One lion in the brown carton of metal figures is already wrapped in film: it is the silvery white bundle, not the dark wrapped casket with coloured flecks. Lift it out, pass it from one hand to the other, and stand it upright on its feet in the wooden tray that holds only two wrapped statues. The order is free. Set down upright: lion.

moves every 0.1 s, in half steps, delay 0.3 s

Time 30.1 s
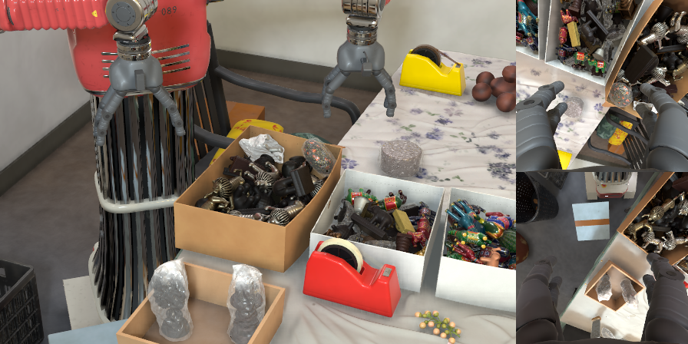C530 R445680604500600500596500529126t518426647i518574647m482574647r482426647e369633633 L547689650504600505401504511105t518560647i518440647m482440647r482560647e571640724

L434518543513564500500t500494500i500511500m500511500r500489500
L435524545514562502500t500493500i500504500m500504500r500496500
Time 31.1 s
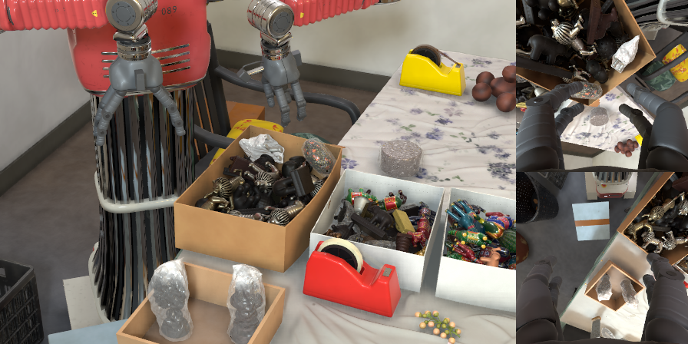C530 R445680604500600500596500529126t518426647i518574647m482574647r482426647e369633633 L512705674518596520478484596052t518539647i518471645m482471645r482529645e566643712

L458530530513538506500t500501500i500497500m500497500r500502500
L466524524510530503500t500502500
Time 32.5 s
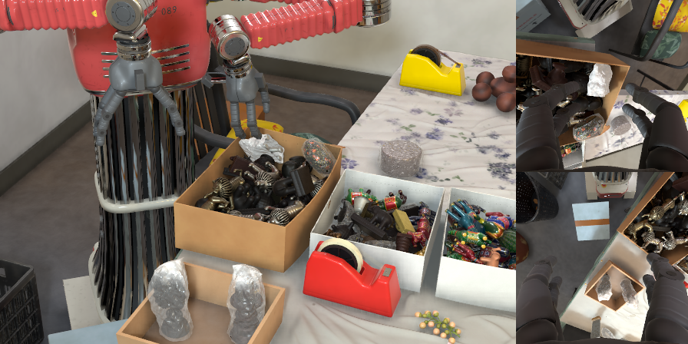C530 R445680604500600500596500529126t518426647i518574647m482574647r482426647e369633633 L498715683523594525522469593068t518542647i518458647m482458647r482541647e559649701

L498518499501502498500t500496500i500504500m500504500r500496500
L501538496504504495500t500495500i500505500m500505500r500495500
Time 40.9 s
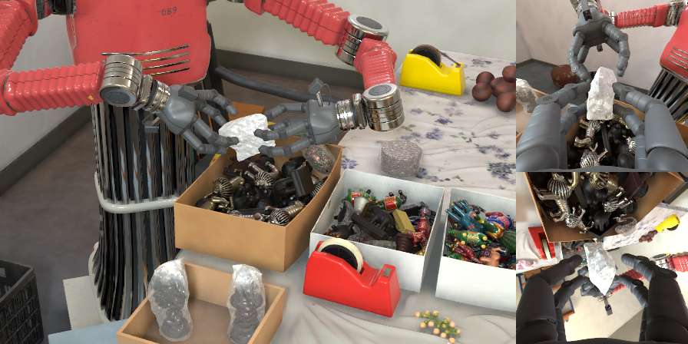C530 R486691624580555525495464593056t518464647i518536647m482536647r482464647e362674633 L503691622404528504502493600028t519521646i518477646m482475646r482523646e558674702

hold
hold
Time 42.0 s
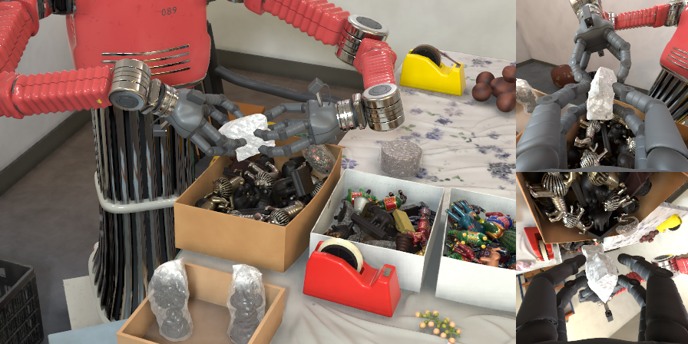C530 R488692624580555525496464593043t518471647i518530647m482530647r482469647e364675633 L503691622404528504502493600028t519521646i518477646m482475646r482523646e558674702

Ri500494500
Ri500494500
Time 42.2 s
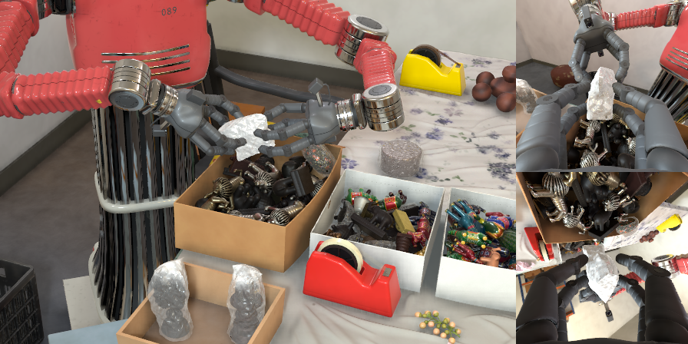C530 R488692624580555525496464593037t518473647i518527647m482528647r482471647e364675633 L503691622404528504502493600028t519521646i518477646m482475646r482523646e558674702

Ri500494500 L500496503500500500500
Rt500508498i500491497m500489497r500511497
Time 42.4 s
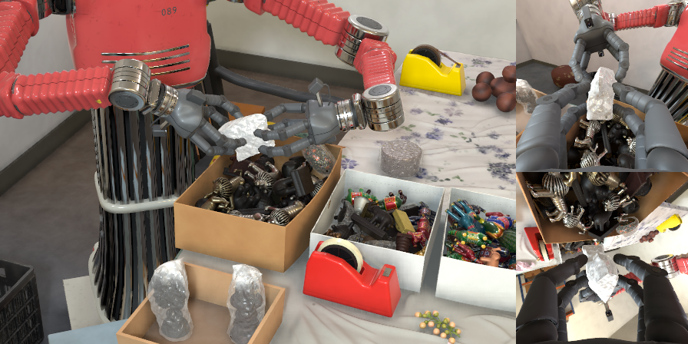C530 R488692624580555525496464593035t518472647i518523647m482528647r482470647e364675633 L502691622404527503502494600028t519521646i518477646m482475646r482523646e558674702

Rt500522492i500473488m500471489r500530489
Rt500533485i500459476m500457478r500544478 L499496502
R499496502t500533484i500457473m500454474r500547475
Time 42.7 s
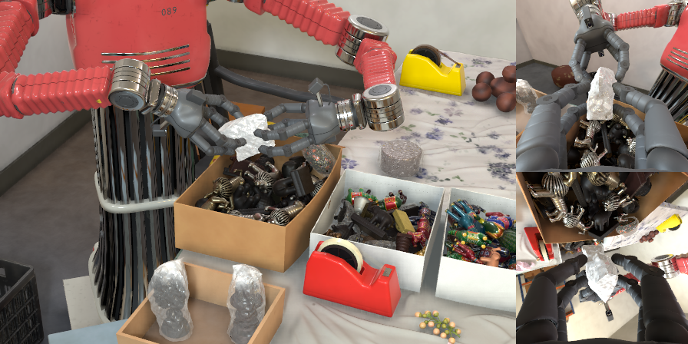C530 R488692624580555525496464593033t518472647i518521647m482527647r482470647e364675633 L503691622404527503502494600028t519521646i518477646m482475646r482522646e558674702

hold
hold
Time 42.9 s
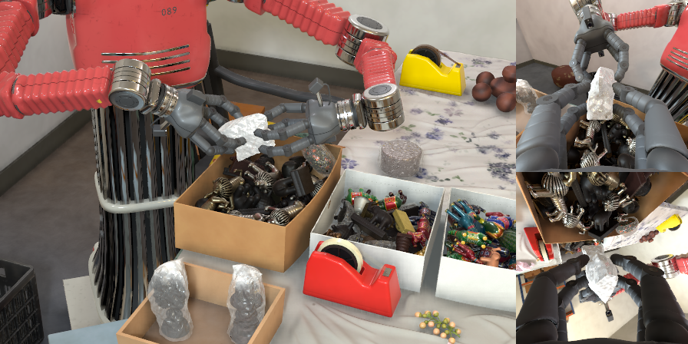C530 R488692624580555525496464593027t519476646i518519646m482525646r482472646e364675633 L503691622404527503502494600028t519521646i518477646m482475646r482523646e558674702

Rt498529486
hold
R500494503
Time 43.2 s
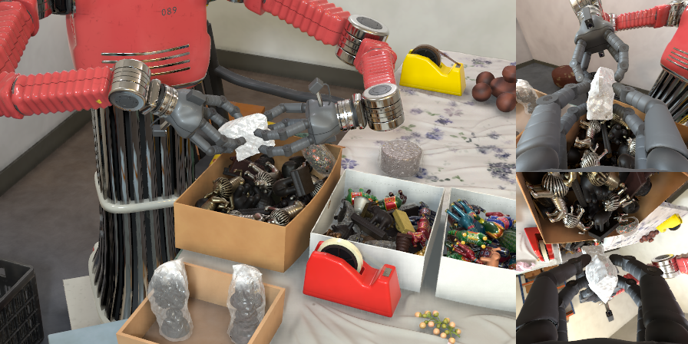C530 R488692624580555525496463593024t520478645i518518646m482525646r482473646e364675633 L503691622404527503502494600028t519521646i518477646m482475646r482523646e558674703

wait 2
Lt500476489i501534484m501537482r501465483
Lt500492497i500513496m500514496r500487496
Lt500501500i500500501m500500501r500500501
Li500499500m500499500r500501500
hold
Lt500500499i500500499m500500499
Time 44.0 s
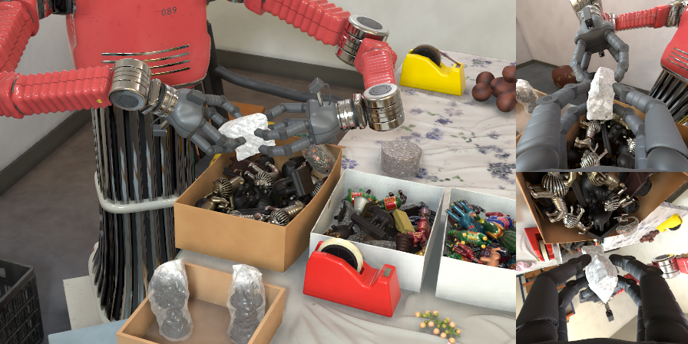C530 R488692624580555525496463593024t520478645i518518645m482525646r482473646e364675633 L503691622404527503501494600030t519522646i518476646m482475647r482524646e558674703

Lt500502500i500498500m500498500r500501500
Lt500507500i500493501m500494500r500506500
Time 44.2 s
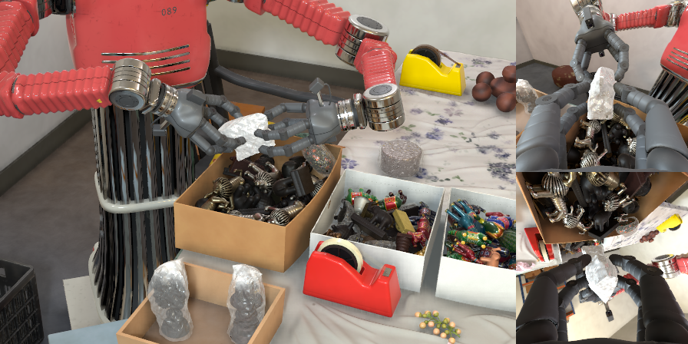C530 R488692624580555525496464593024t520478645i518518645m482525646r482473646e364674633 L503691622404527503502494600033t519524646i518475646m482473647r482525647e558674703

Lt500511500i500489501m500491500r500509500
Lt500508500i500492500m500495500r500508500
Ri501459474m501454473r501546475 Li500497500r500504500
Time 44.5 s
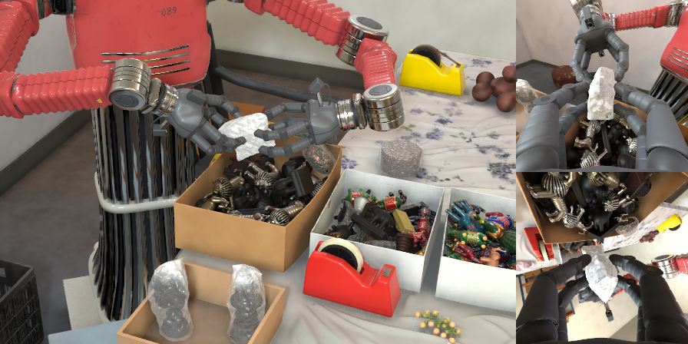C530 R488692624580555525496464593024t520478645i518518645m482525646r482473646e364674633 L503691622404527503502494600037t519526646i518473646m482471647r482527647e558674702

Li500501500m500501500r500501500
R496496502 L502496501
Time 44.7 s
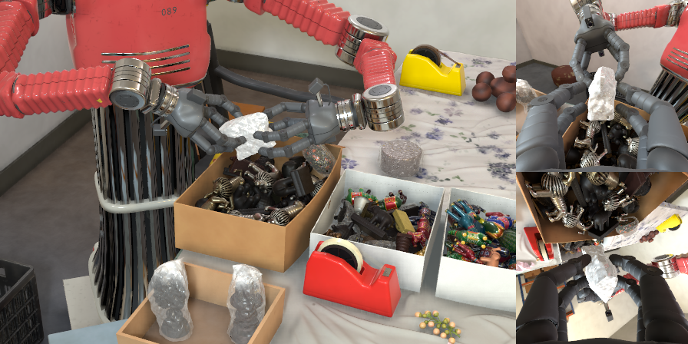C530 R488692624580555525496464593024t519478645i518518645m482525646r482473646e364674633 L502691622404527504502494600051t519533646i518466647m482466647r482533647e558674702

R481492497500502500500 L513492500
R467488490502506501500 L526488501e495506496
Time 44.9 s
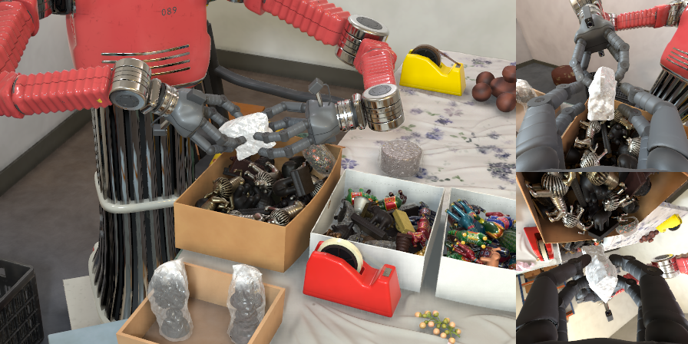C530 R488692624580555525496464593024t519478645i518517645m482525646r482473646e364675633 L502691622404527504502494600052t519534646i518466646m482466647r482534647e558674702

R470494480505516504500i501460474m501454473r501546475 L541484501
R481502473506524505500i501460474m501454473r501546475 L552484500
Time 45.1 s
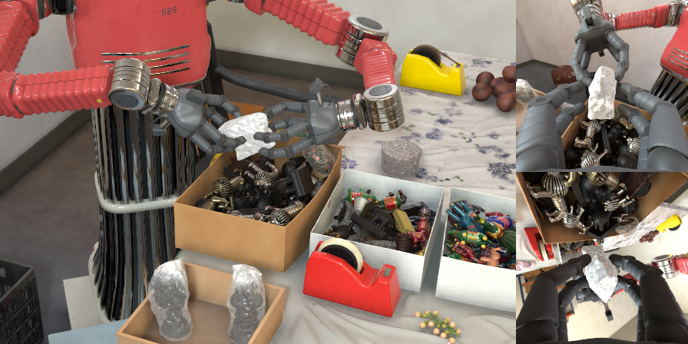C530 R487692624580555525496464593024t519478645i518517645m482525646r482473646e362674633 L504691622404527503502494600051t519534646i518467647m482467647r482534647e558674702

R490510468508530507500t498528487i501460475m501454473r501546475 L561480500
R494512464508534507500e487482500 L564478499
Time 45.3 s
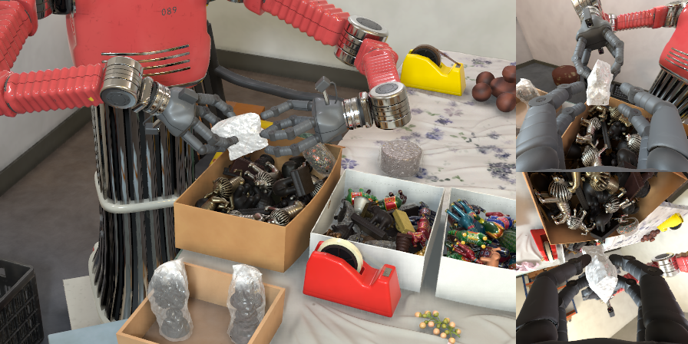C530 R483691621580556521502462592024t519478645i518517645m482525646r482473646e359673633 L508689622404527503502494600051t519534646i518467647m482467647r482534647e557675702

R496512465508534507500i501460475m501454473r501546475e495476496 L555480500
R499512467509532508500i501460475m501454473r501546475 L538486501
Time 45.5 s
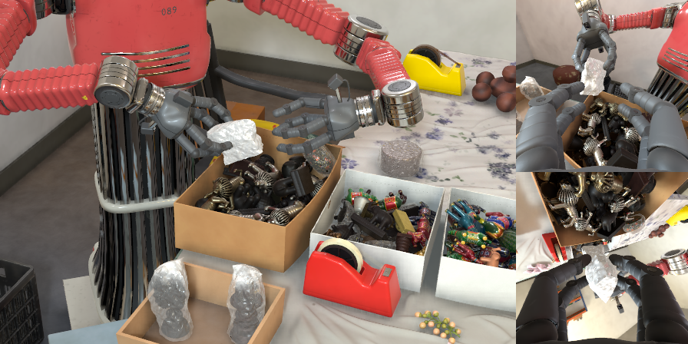C530 R482693618581558514513459590024t519478645i518517645m482525646r482473646e357672634 L515688622404527503502494600051t519534646i518467647m482467647r482534647e557673701

R499514465509534508500i501460475m501454473r501546475 L520492501
R500512466509534508500i501460475m501454473r501546475 L504494501
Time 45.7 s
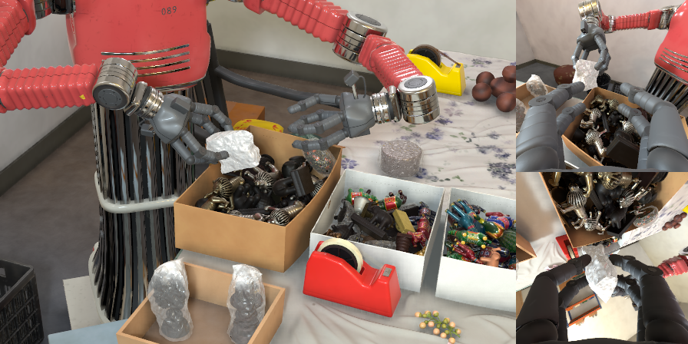C530 R482695613580559505526457587024t519478645i518517645m482525646r482473646e356670633 L521685621404527503502494600051t519534646i518467647m482467647r482534647e556671699

R500512466509534508500i501460475m501454473r501546475
R502514464509534508500i501460475m501454473r501546475
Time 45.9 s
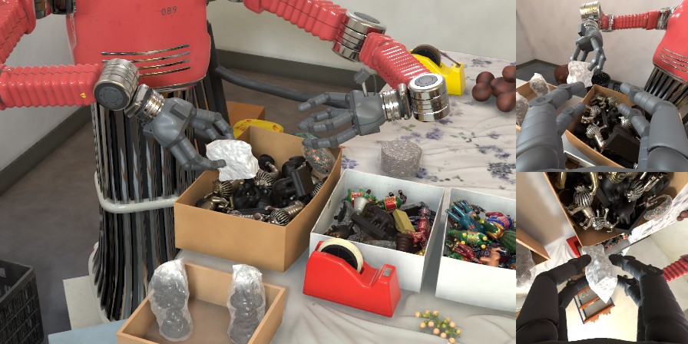C530 R482697609578562497538455581024t519478645i518517645m482525646r482473646e357668633 L524685621404527503502494600051t519534646i518467647m482467647r482534647e555670697

R503516466509534508500i501460475m501454473r501546475
R502514467506534508500i501460475m501454473r501546475
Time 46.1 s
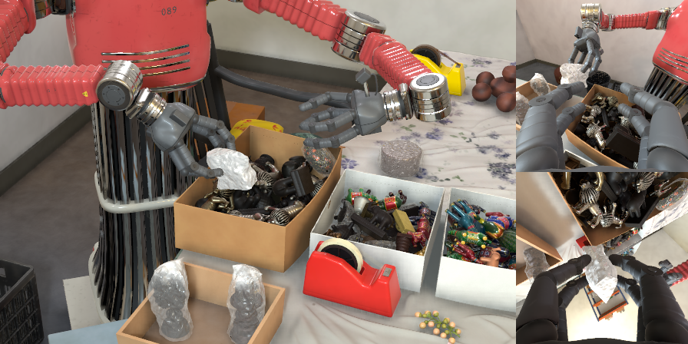C530 R482699605576565490550454573024t519478645i518517645m482525646r482473646e358667632 L524685621404527503502494600051t519534646i518467647m482467647r482534647e555670697

R502514467508534509500i501460475m501454473r501546475
R502514464509534508500i502460475m501454473r502546475
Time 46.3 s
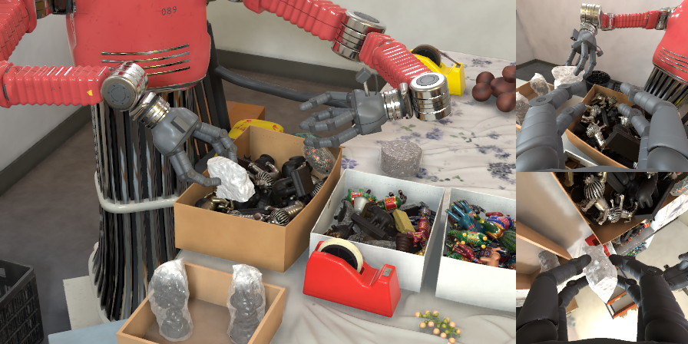C530 R482701600572568483560453565024t519478645i518517645m482525646r482473646e361666632 L524685621404527503502494600051t519534646i518467647m482467647r482534647e555670697

R502514464509534508500i502460475m502454473r502546475 L500496503
R503514466508534509500i502460475m502454473r502546475e537488497
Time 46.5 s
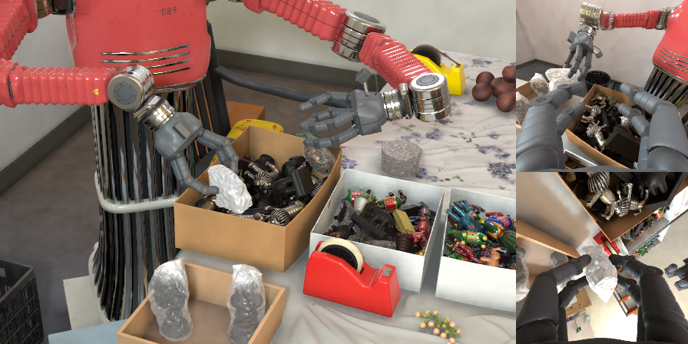C530 R482703596567571476569453555023t519478645i518517645m482525646r482473646e364665631 L524685621404527503502494600051t519534646i518467647m482467647r482534647e555670697

R503512466508536509500i502460475m502454473r502546475
R503512466508534507500i502460475m502454473r502546475
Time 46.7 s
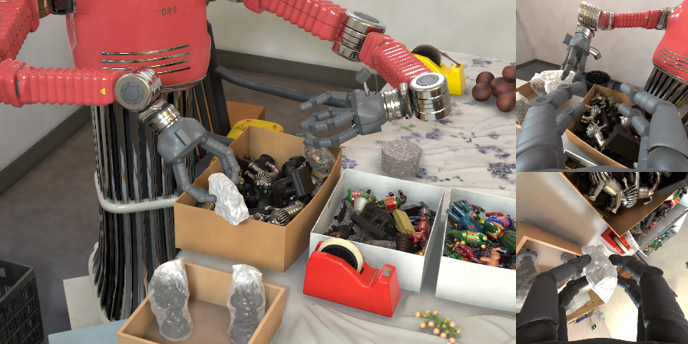C530 R482706592561574471577454544023t519478645i518517645m482525646r482473646e367665631 L524685621404527503502494600051t519534646i518467647m482467647r482534647e555670697

R502516464509534508500i502460475m502454473r502546475
R502516464508534509500i502460475m502454473r502546475
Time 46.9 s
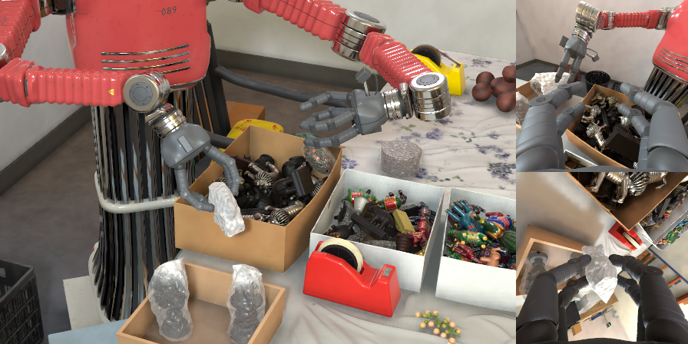C530 R483707588554577465584455531023t519478645i518517645m482525646r482473646e372664631 L524685621404527503502494600051t519534646i518467647m482467647r482534647e555669698

R506512466508534509500i502460475m502454473r502546475
R503512466509532508500i502460475m502454473r502546475
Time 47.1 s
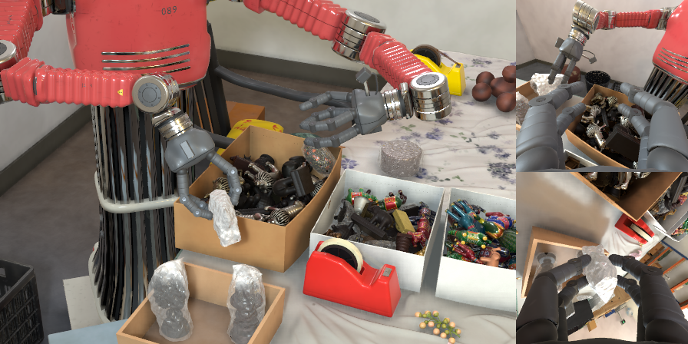C530 R483710583547580462588457518023t519478645i518517645m482525646r482473646e377664631 L524685621404527503502494600051t519534646i518467647m482467647r482534647e555670698

R503512466508532507500i502460475m502454473r502546475
R503514466506532508500i502460475m502454473r502546475
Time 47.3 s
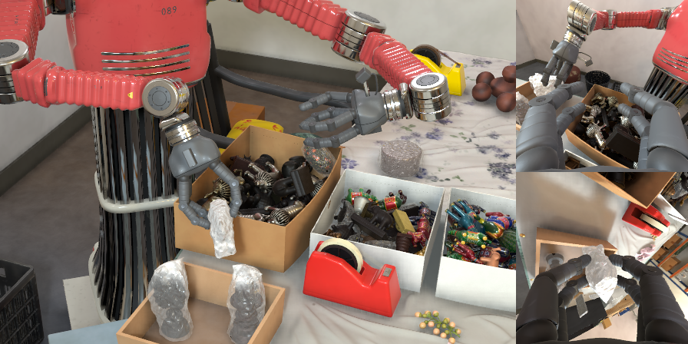C530 R483712579539583459591460505023t519478645i518517645m482525646r482473646e383663632 L524685621404527503502494600051t519534646i518467647m482467647r482534647e555670698

R503510471506528508500i502460475m502454473r502546475
R501506480503522505500i502460475m502454473r502546475
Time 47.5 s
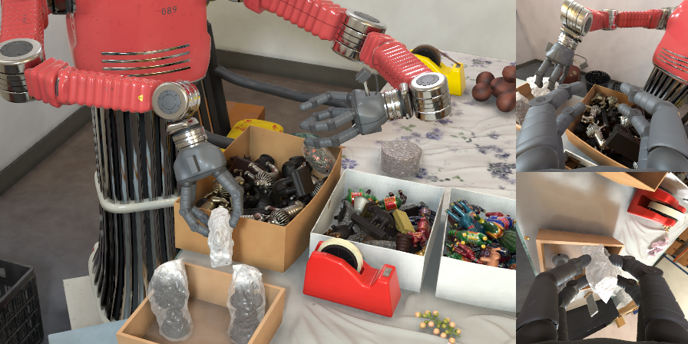C530 R483714575531585458592462492023t519478645i518517645m482525646r482473646e389663633 L524685621404527503502494600051t519534646i518467647m482467647r482534647e555669698

R501500490502512501500i502460476m502454473r502546475
Ri502460476m502454473r502546475
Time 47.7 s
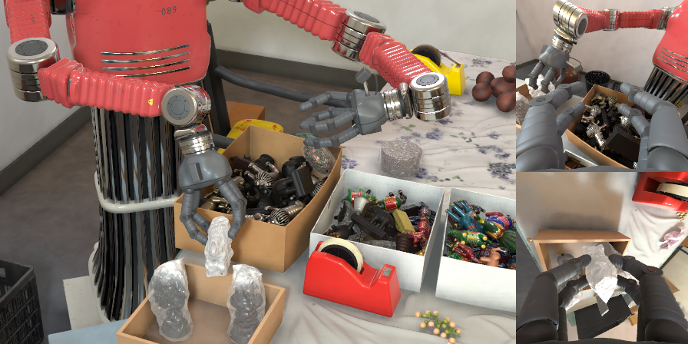C530 R483716571524587457592466481023t519478645i518517645m482525646r482473646e396663634 L524685621404527503502494600051t519534646i518467647m482467647r482534647e555669698

Ri502460476m502454473r502546475
R500494503499500502500i502461476m502454473r502546475
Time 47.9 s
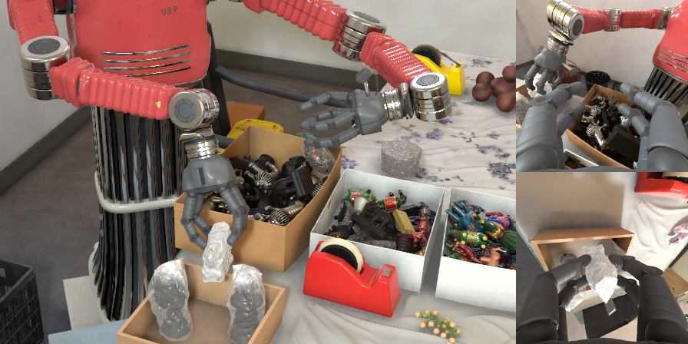C530 R483717570521588457591467476023t519478645i518517645m482525646r482473646e399663635 L524685621404527503502494600051t519534646i518467647m482467647r482534647e555669698

Ri502461476m502454473r502546475
Ri502461476m502454473r502546475
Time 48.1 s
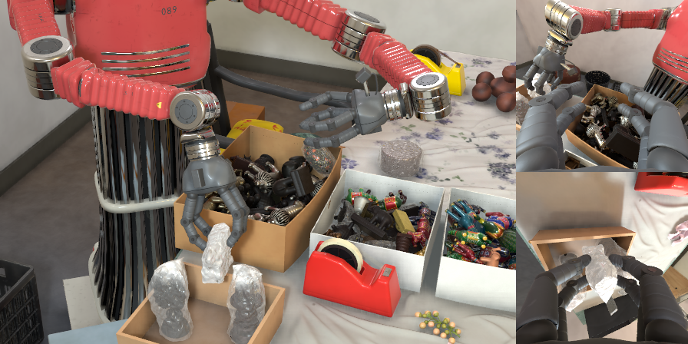C530 R484717570521588457591467476023t519478645i518517645m482525646r482473646e399663635 L524685621404527503502494600051t519534646i518467647m482467647r482534647e555669698

R497498500i502461476m502454473r502546475
R495516490497500500500i502461476m502454473r502546475
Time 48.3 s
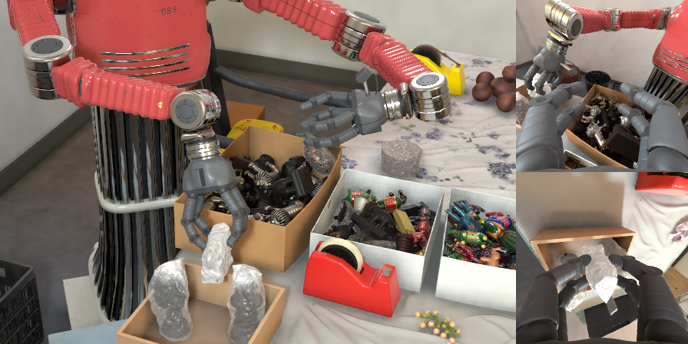C530 R484717570520588457591467476023t519478645i518517645m482525646r482473646e400663635 L524685621404527503502494600051t519534646i518467647m482467647r482534647e555669698

R492536482496498502500i502461476m502454473r502546475
R492552482i502461476m502454473r502546475
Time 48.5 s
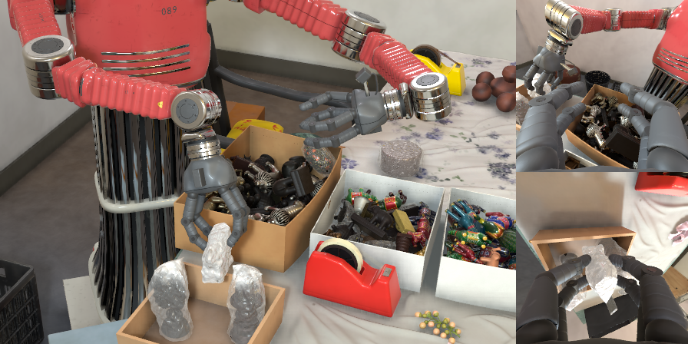C530 R484717570520588457591467476023t519478645i518517645m482525646r482473646e400663635 L524685621404527503502494600051t519534646i518467647m482467647r482534647e555669698

R492556485499500502500i502461476m502454473r502546475
R492552491i502461476m502454473r502546475e512522508
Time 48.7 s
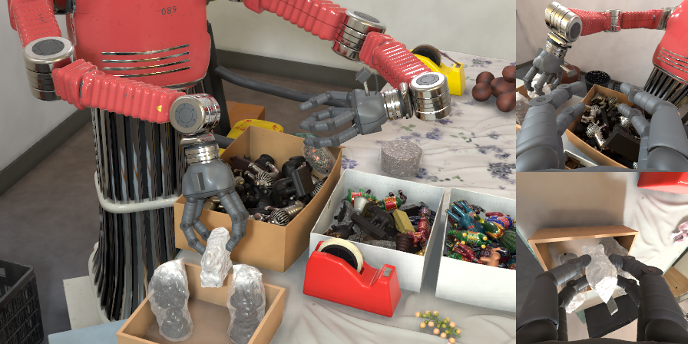C530 R483720568520588456591467476023t519478645i518517645m482525646r482473646e400664635 L524685621404527503502494600051t519534646i518467647m482467647r482534647e555669698

R493546496i502461476m502454473r502546475
R493540496i502461476m502454473r502546475
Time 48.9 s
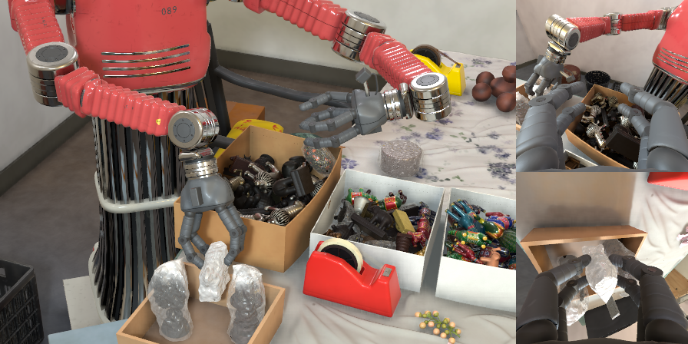C530 R482728565519588456592468477023t519478645i518517645m482525646r482473646e402668637 L524685621404527503502494600051t519534646i518467647m482467647r482534647e555670698

R495532496i502461476m502454473r502546475
R498520496i502461476m502454473r502546475
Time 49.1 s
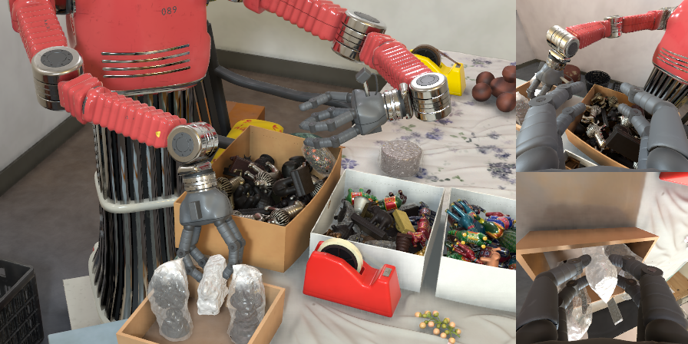C530 R481734565519587456592468477023t519478645i518517645m482525646r482473646e403670638 L524685621404527503502494600051t519534646i518467647m482467647r482534647e555670698

R498514499i502461476m502454473r502546475
R497510500i502461476m502454473r502546475
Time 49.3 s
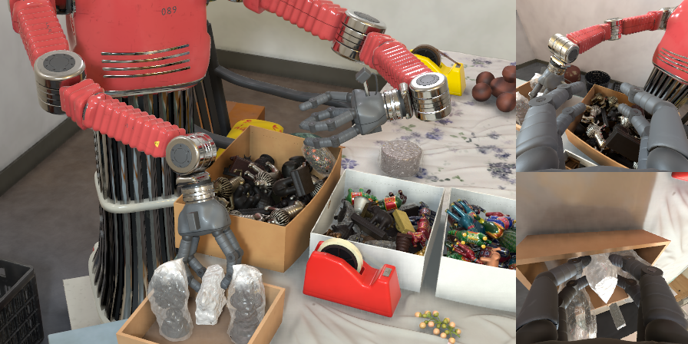C530 R481738564519587456592468477023t519478645i518517645m482525646r482473646e404673638 L524685621404527503502494600051t519534646i518467647m482467647r482534647e555670698

R497506500i502461476m502454473r502546475
Rt499528488i502461476m502454473r502546475
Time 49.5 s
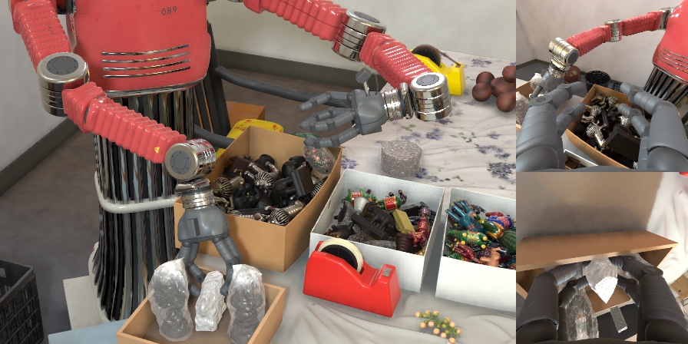C530 R481740564519588456592468477023t519478645i518517645m482525646r482473646e405674639 L524685621404527503502494600051t519534646i518467647m482467647r482534647e555670698

Ri502461476m502454473r502546475
R499496502i502461476m502454473r502546475
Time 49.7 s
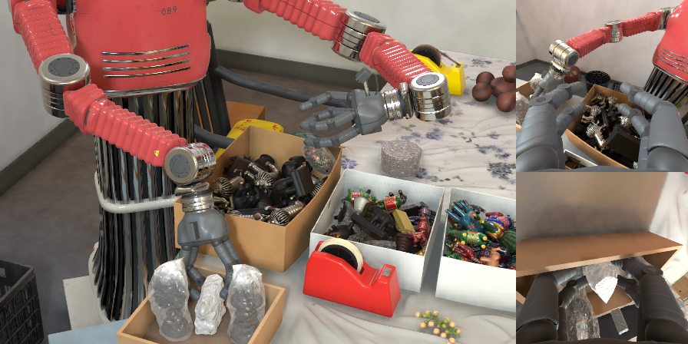C530 R480741563519587456592468477023t519478645i518517645m482525646r482473646e405675639 L524685621404527503502494600051t519534646i518467647m482467647r482534647e555670698

Ri502461476m502454472r502546475
R499498502t499522492i502469484m502463482r502537484
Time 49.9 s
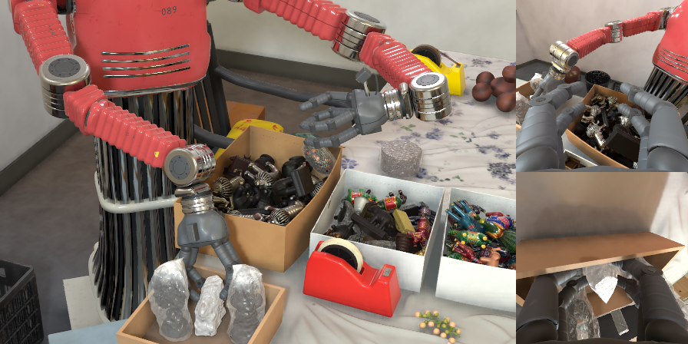C530 R480742563519587456592468477023t519478645i518517645m482525646r482473646e405675639 L524685621404527503502494600051t519534646i518467647m482467647r482534647e555670698

Rt500508498i501488496m501486496r501514497
Rt500499500i500500501m500500501r500500501
Ri500501500r500499500
Rm500500499
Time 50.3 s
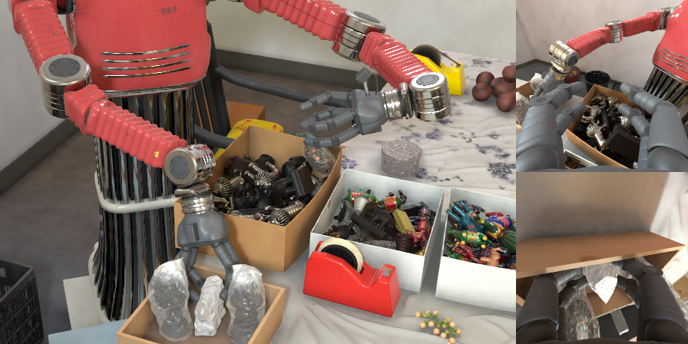C530 R480741563519587455592468477024t519477646i518517645m482525646r482472646e405675639 L524685622404527503502494600051t519534646i518467647m482467647r482534647e555670698

R499500502t500500499i500500499m500500499
Rt500497500i500502500m500501499r500498500
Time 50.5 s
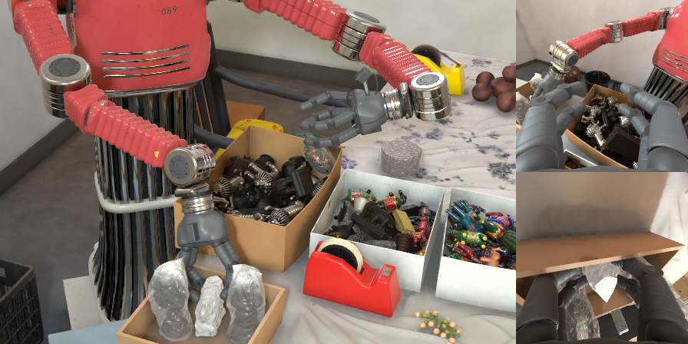C530 R480742563519587456592468477028t519476646i518519646m482527647r482471647e405675640 L524685621404527503502494600051t519534646i518467647m482467647r482534647e555670697

Rt500495500i500504500m500503500r500496500
Rm500503499r500495499
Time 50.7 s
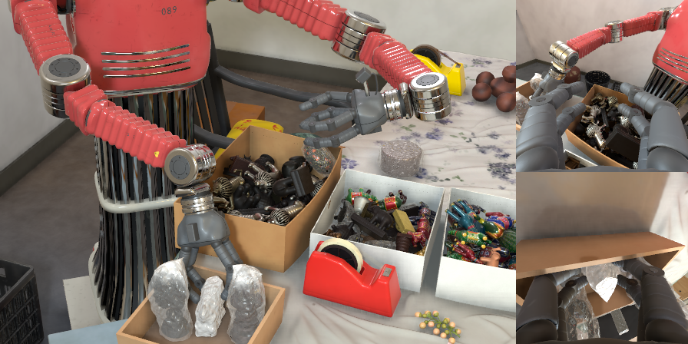C530 R480742563519587455592468477028t519475646i518519646m482528647r482471646e405675639 L524685621404527503502494600051t519534646i518467647m482467647r482534647e555670697

Rt500498500m500502500r500498500
Ri500501500m500499500r500501500
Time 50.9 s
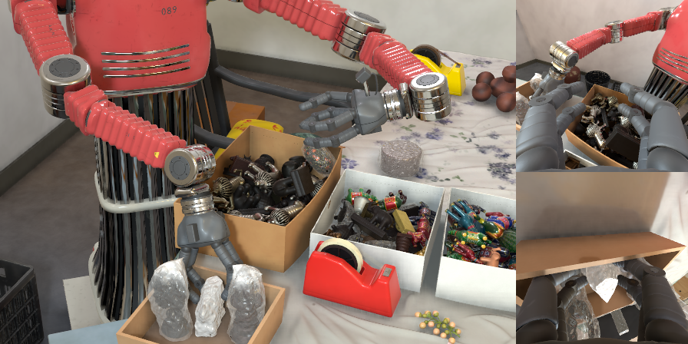C530 R480742563519587455592468477030t519474645i518520646m482529646r482470646e405675640 L524685621404527503502494600051t519534646i518467647m482467647r482534647e555670697

Rt500501500m500499500r500503500
R500494503i500499500r500503500
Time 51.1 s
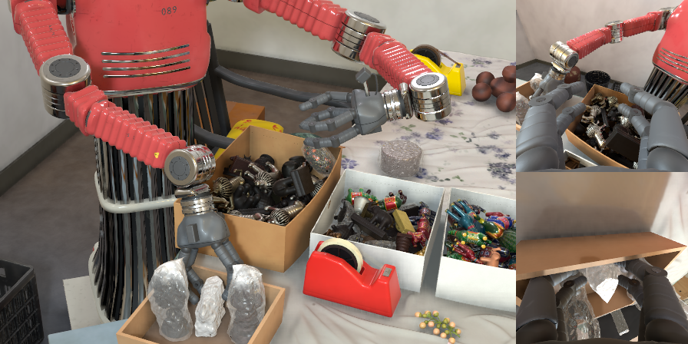C530 R480742563519587455592468477036t519471646i518523646m482531646r482467646e405675640 L524685621404527503502494600051t519534646i518467647m482467647r482534647e555670697

R499488504
R500482506
R501476508500498500500i500501500r500501500
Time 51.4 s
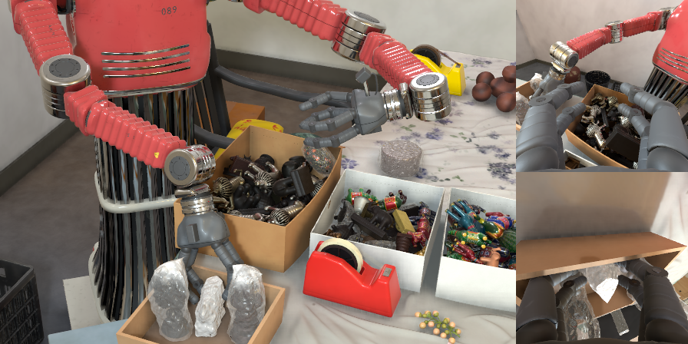C530 R480742563519587455592468477036t519471646i518523646m482530646r482469646e405675640 L524685621404527503502494600051t519534646i518467647m482467647r482534647e555670697

R501468511t500499500i500505500
R501458511t499498501i500508501m500501501r500500501
